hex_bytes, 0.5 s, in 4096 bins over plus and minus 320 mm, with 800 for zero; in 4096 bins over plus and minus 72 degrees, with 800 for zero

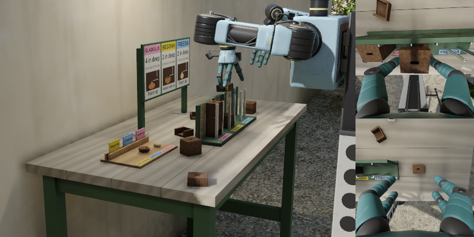R 358 260 2134, -24 97 11, 42 0 91, 74, tips 19 -45 131, 19 45 131, -19 45 131, -19 -45 131. L 198 311 1831, 6 100 -4, 45 1 89, 51, tips 18 34 131, 19 -34 132, -19 -92 115, -19 92 115. Base. Camera 498, 0 24 97, 100 0 0

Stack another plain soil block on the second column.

7FF7FE7FF80080080055680080080080080080080080080080080080080784A8558097F97EFAC1800800800800800800800800800800800800800800800
